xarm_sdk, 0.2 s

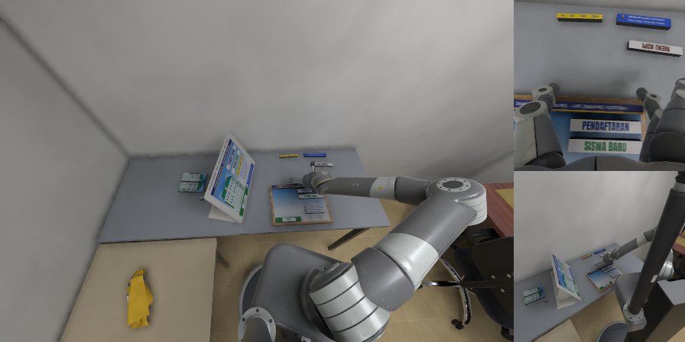R 641 96 65, 56 24 -79, 39 -92 0, 140, tips 0 -84 176, 30 125 157, 0 79 178, -30 124 157. Base. Camera 7 180 989, 53 19 -83, 33 -94 0
arm.set_servo_cartesian([641.4, 95.7, 65.2, -179.7, -37.6, 22.5])
arm.set_gripper_position(781)
arm.move_thumb(0.0, -84.0, 176.3)
arm.move_index(30.3, 124.7, 156.9)
arm.move_middle(0.0, 79.2, 178.2)
arm.move_ring(-30.3, 124.4, 157.3)
base.move(0.0, 0.0, 0.0)

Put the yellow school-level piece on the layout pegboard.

arm.set_servo_cartesian([689.7, 133.5, 66.7, -180.0, -37.7, 23.2])
arm.set_gripper_position(756)
arm.move_thumb(0.0, -81.0, 176.2)
arm.move_index(30.3, 124.8, 156.8)
arm.move_middle(0.0, 77.4, 178.1)
arm.move_ring(-30.3, 123.8, 157.9)
